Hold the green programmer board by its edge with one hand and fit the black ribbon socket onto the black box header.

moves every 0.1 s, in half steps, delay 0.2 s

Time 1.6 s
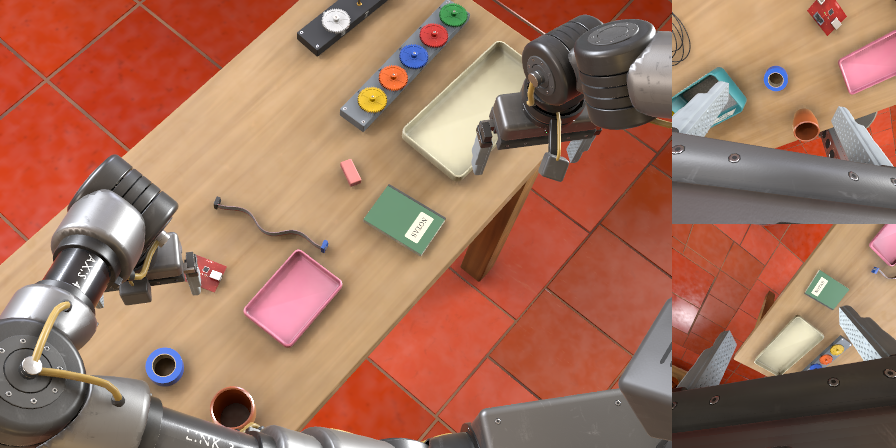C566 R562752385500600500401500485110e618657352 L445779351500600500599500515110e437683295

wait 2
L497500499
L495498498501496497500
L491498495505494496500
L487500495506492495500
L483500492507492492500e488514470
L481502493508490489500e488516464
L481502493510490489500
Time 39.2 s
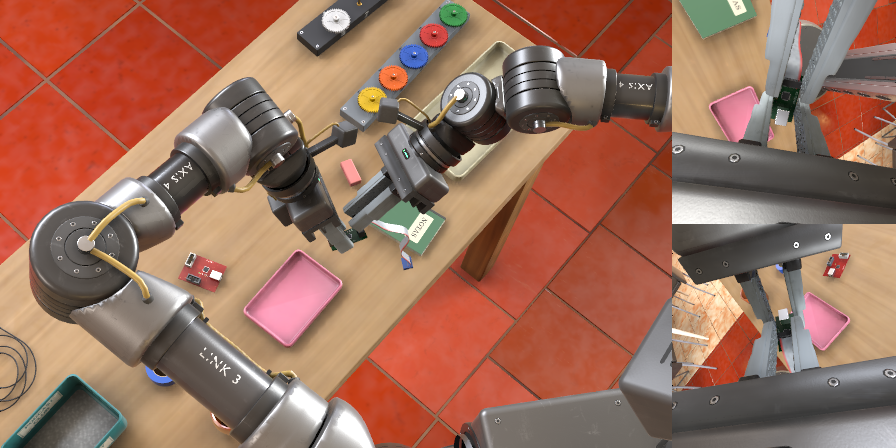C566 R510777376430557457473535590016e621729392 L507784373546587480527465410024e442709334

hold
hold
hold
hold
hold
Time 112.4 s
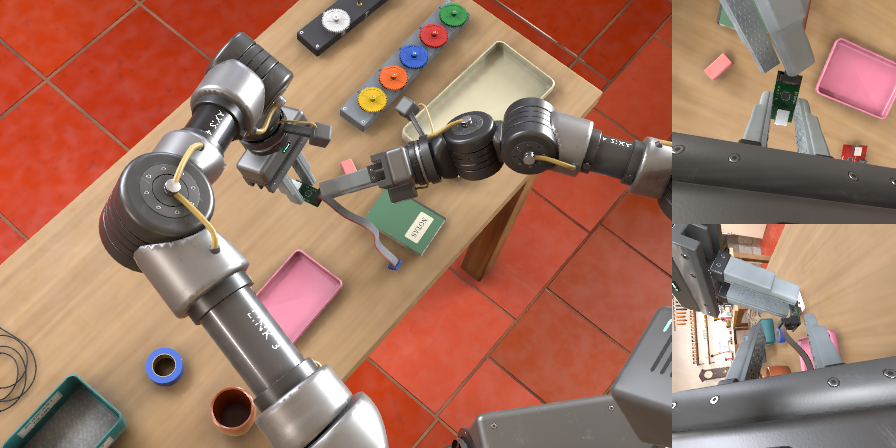C566 R501799398406528481521592532042e625772386 L494803400535592485451504413024e457718351

R487508495456496518500
R484506494466498516500
R484504494
R487500495
hold
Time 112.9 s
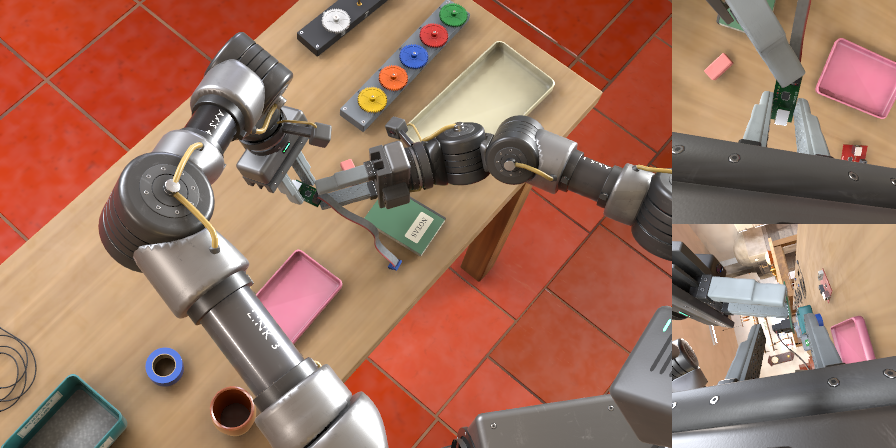C566 R498801397404508472508600500042e619781380 L494803400535592485451504413024e457718351

hold
hold
R500500500499500498482
hold
R500498500500500500500
hold
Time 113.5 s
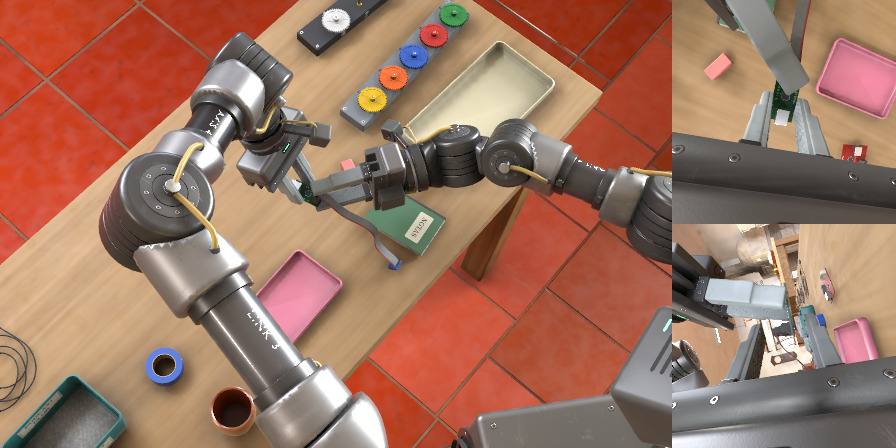C566 R497801396404508473509600500042e618780380 L494803400535592485451504413024e457718351

hold
R500500500
R500500500500500500476
hold
hold
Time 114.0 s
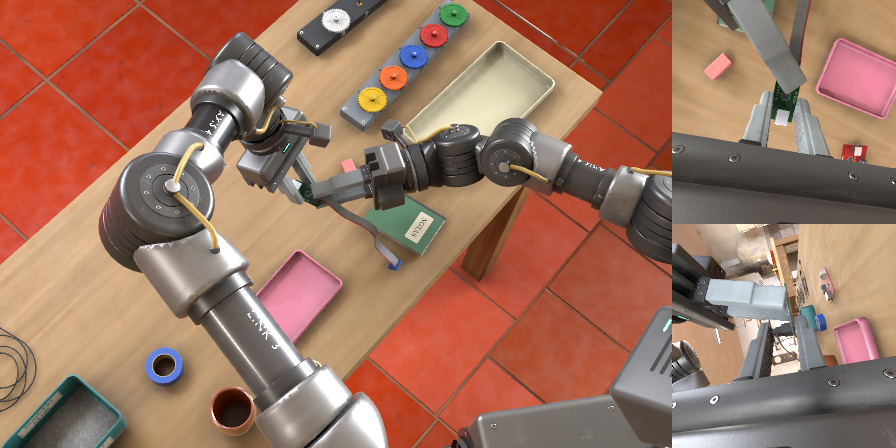C566 R497801396404508473509600500020e618780380 L494803400535592485451504413024e457718351

hold
hold
hold
hold
hold
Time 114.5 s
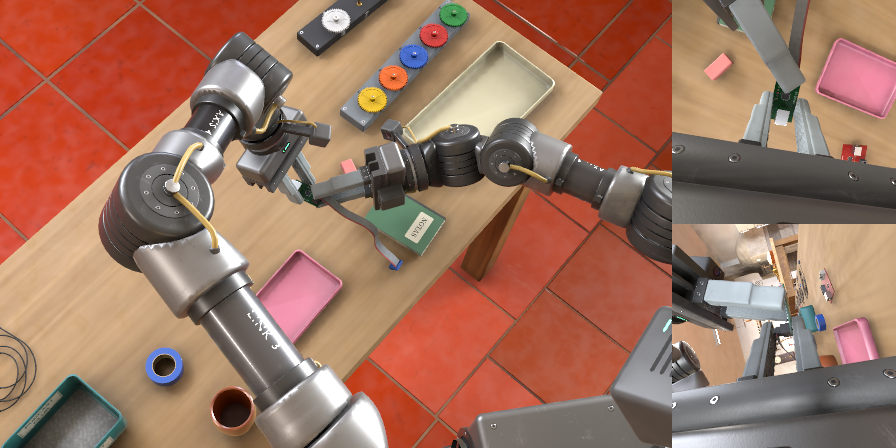C566 R497801396404508473509600500019e618780380 L494803400535592485451504413024e457718351

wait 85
R500498500501500502527
hold
hold
hold
hold
hold
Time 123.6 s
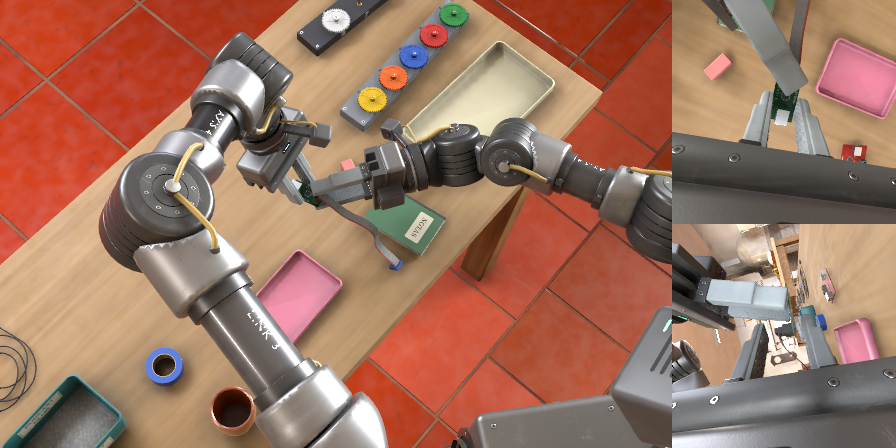C566 R497801396404508473508600500046e618780380 L494803400535592485451504413024e457718351

hold
R518500505
R541498512
R570488518
R590474522
R598456525 L496482502
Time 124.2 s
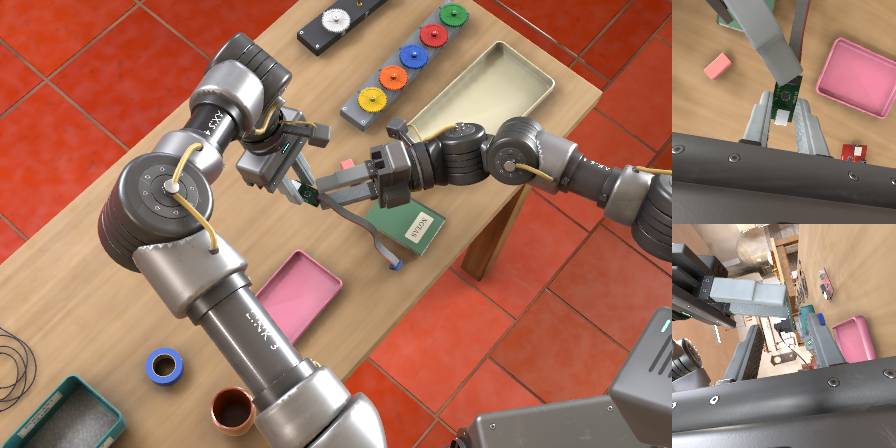C566 R502801398404508473508600500046e625781382 L494803400535592485451504413024e457718351

R591442524 L491458504
R574440521 L478430506500496500500
R558450515 L466414507501490502500
R536468510 L452426507499476503500
R515486504 L444456504496462502500
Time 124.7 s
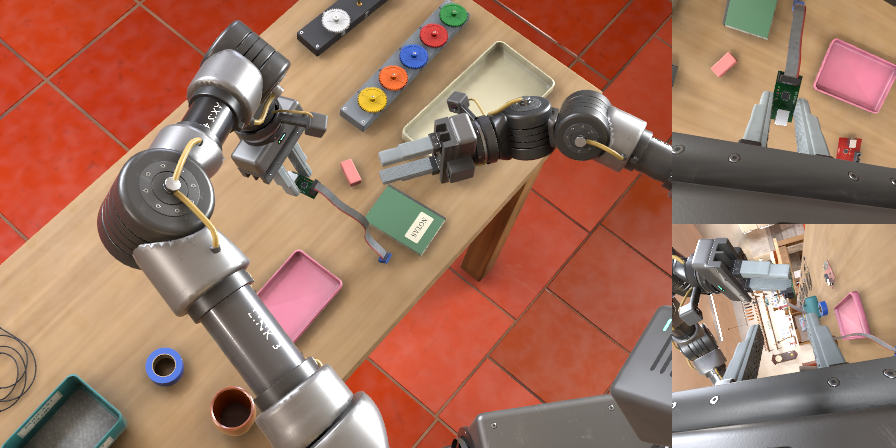C566 R524789404404508473508600500046e646778386 L491793401535592486453504412024e457711349

L437482503496450502500
R498500501 L435496502498446501500
L438500500498448501500
L441502501498448501500
L441502501499448503500
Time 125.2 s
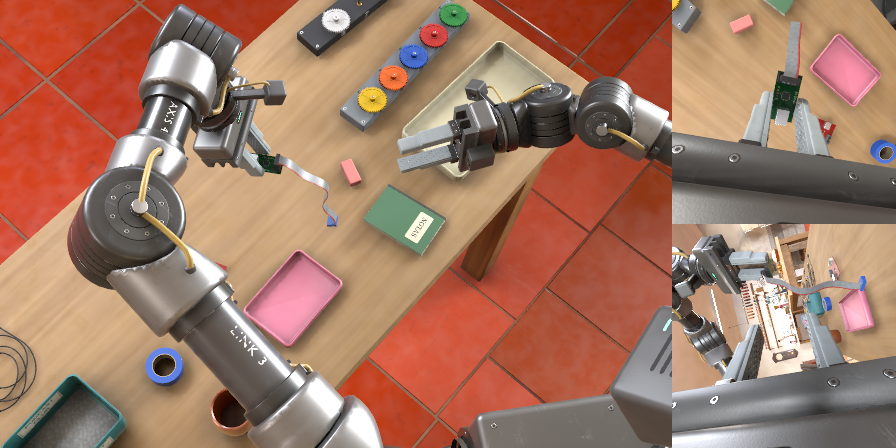C566 R527786405404508473508600500046e648777387 L476785402537593498489502401024e448711339

L439502502499448503500e469508462
L436502501497448504500
L438502500497448504500
L438502500499448503500
L438502500498448501500
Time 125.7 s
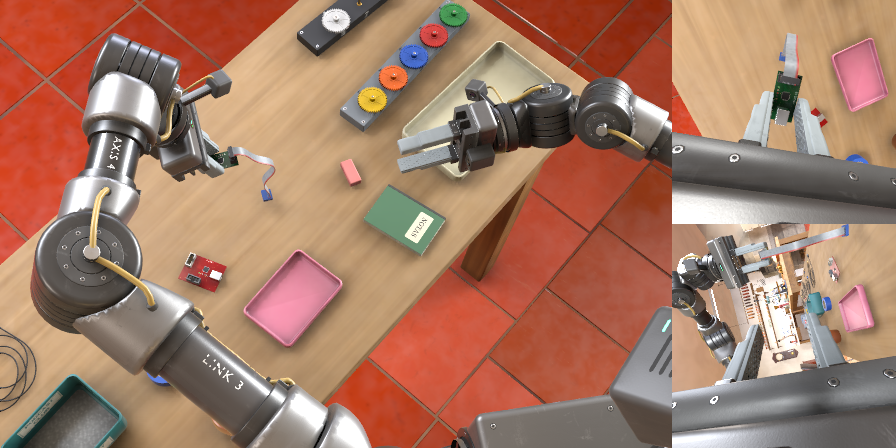C566 R527786405404508473508600500046e648777387 L460786402533594512534500406024e440714330

L438502500498448501500
L438502500499448503500
L436504499497448504500
L434506496497448504500
L436520486499452503500
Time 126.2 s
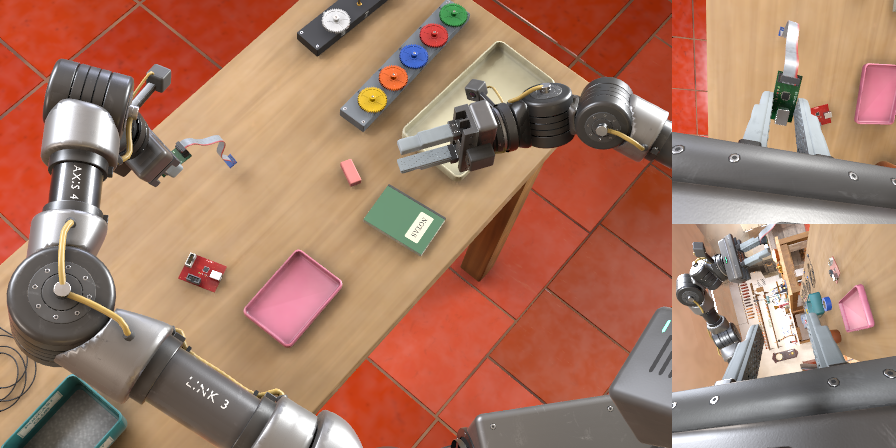C566 R527786405404508473508600500046e648777387 L444786402523594524573500432024e435718323

L437538474499456503500
L447560463498470501500e476528458
L462578452500486500500
L475588446
L479588446
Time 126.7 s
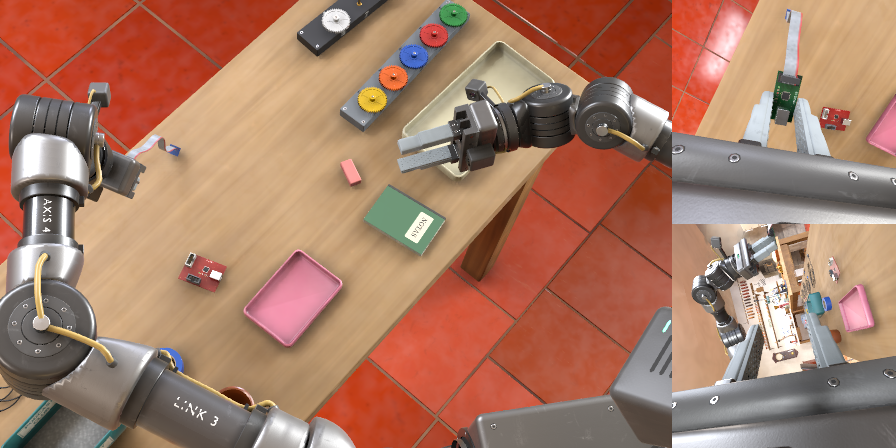C566 R527786405404508473508600500046e648777387 L429796396512595529592500462024e430724314

L483582455
L487576462
L492564473
L493554479
L496542486
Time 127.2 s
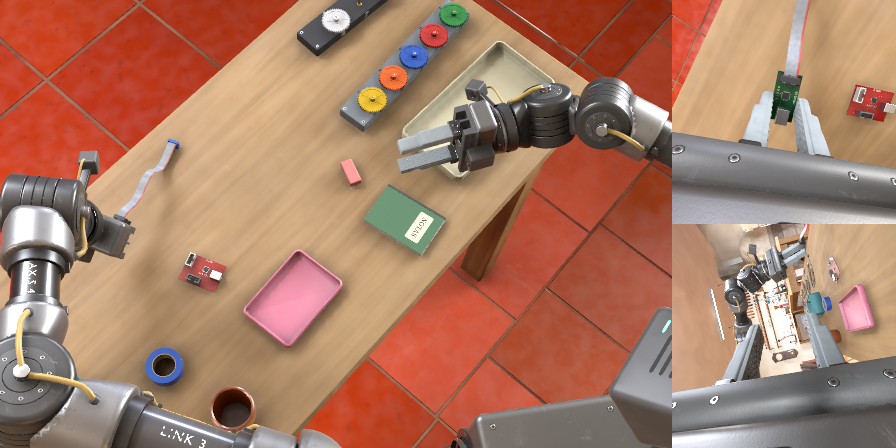C566 R527786405404508473508600500046e648777387 L424817384512595529593500462024e426734305

L497534493
L498522496
L500512500
hold
hold
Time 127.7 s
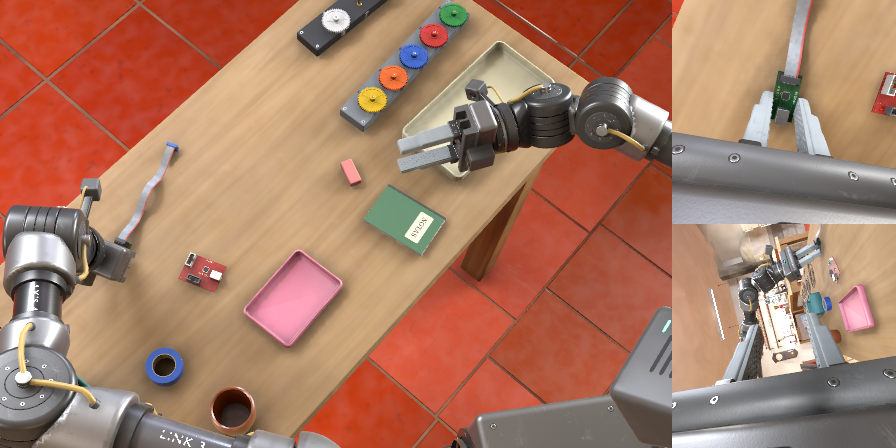C566 R527786405404508473508600500046e648777387 L423827382512595529593500462024e426737305

hold
hold
L500500500500500500520
hold
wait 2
L502500499
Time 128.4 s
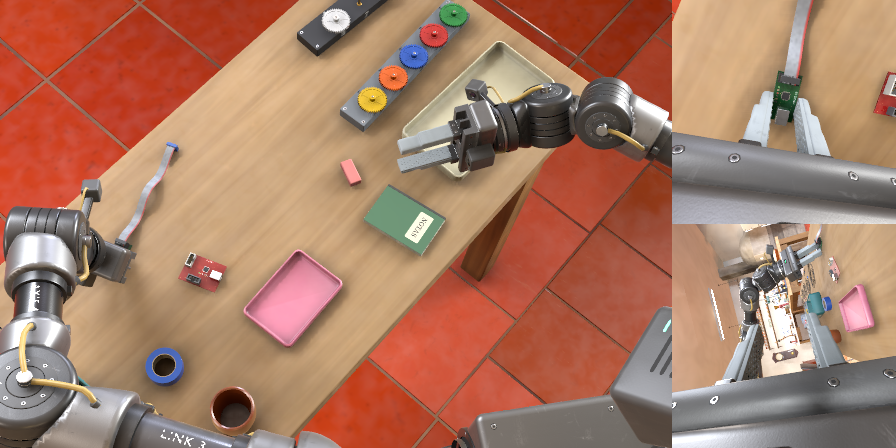C566 R527786405404508473508600500046e648777387 L423827382512595529593500462036e426737305

L502484499
L501462497e500482491
L497434493e495470480
L493416481
L492416477
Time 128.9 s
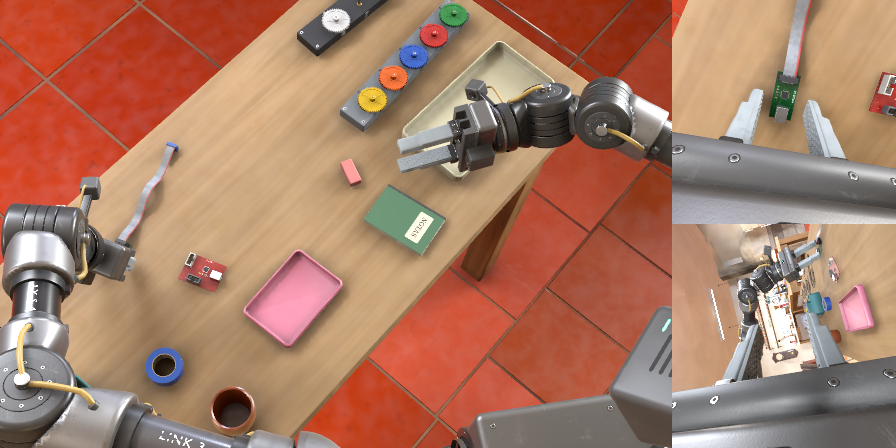C566 R527786405404508473508600500046e648777387 L423822382512595529593500462044e426734303

L493432479
L494460487
L497484495
hold
hold
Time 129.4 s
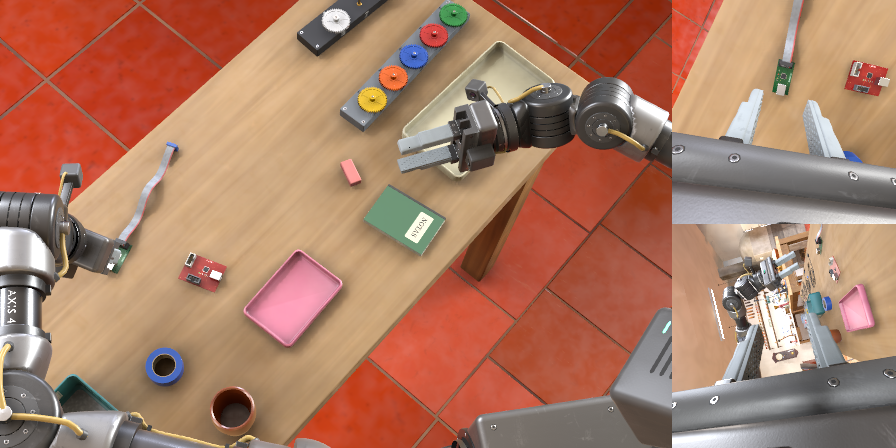C566 R527786405404508473508600500046e648777387 L421806377512595530593500462044e425730297

hold
hold
hold
hold
hold
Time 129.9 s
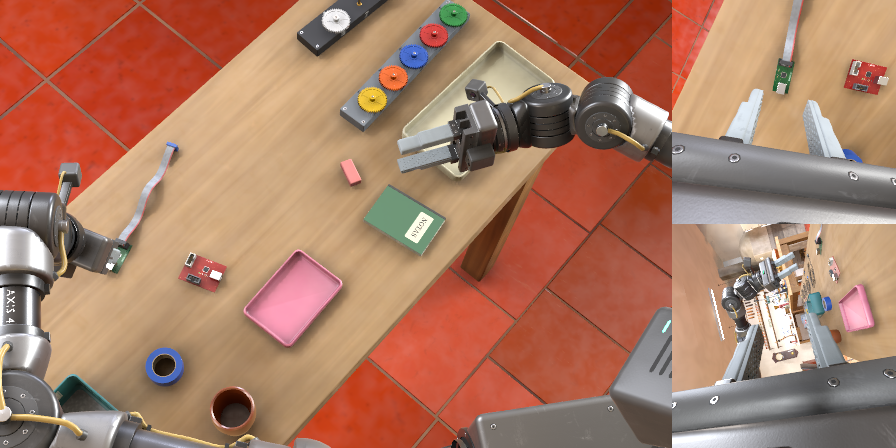C566 R527786405404508473508600500046e648777387 L421806377512595529593500462044e425730297

hold
hold
hold
hold
hold
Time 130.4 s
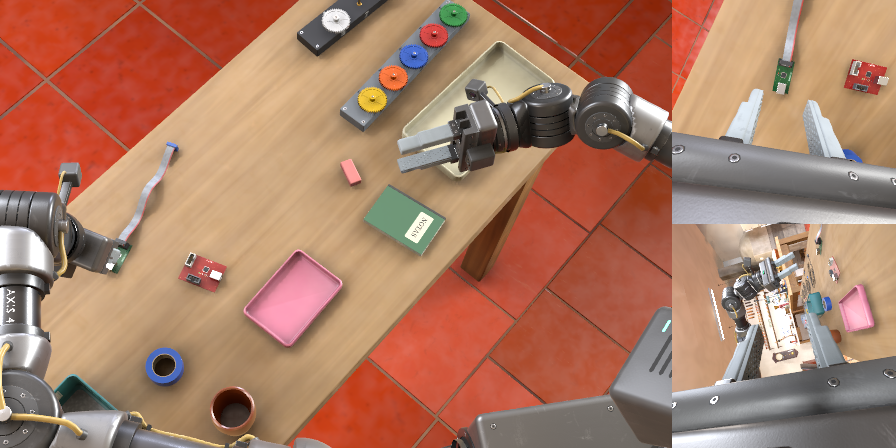C566 R527786405404508473508600500046e648777387 L421806377512595529593500462044e425730297

done
